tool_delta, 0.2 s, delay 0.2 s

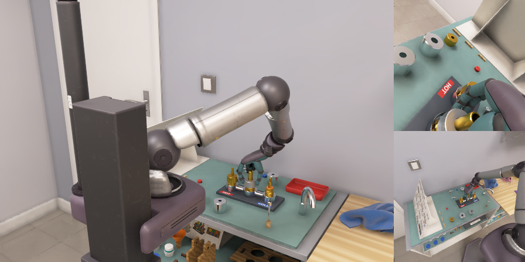R 203 637 1293, 0 100 -1, -90 1 43, 40, tips 16 19 124, 24 73 125, 6 74 125, -9 41 58, -21 40 53. Base. Camera 724, 0 32 95, 100 1 0

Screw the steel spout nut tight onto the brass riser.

R499499500499501617485t501534490i498483496m500483495r500500499l500501499 B500500500
